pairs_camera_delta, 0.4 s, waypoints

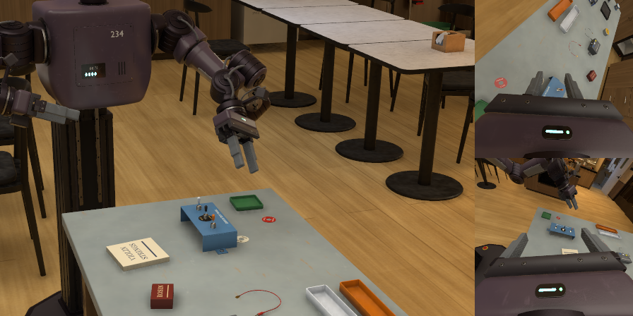R -372 -90 1723, 88 23 42, 44 -2 -90, 110. L 20 15 1777, 24 88 -41, -58 -21 -78, 44. Camera 1606, 2 -94 -34

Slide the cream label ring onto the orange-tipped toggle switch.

R: position x=+0 y=+0 z=+0 rotation rx=-0.1 ry=+0.0 rz=+0.0 | L: position x=-2 y=+47 z=-10 rotation rx=+11.7 ry=-23.1 rz=+6.9
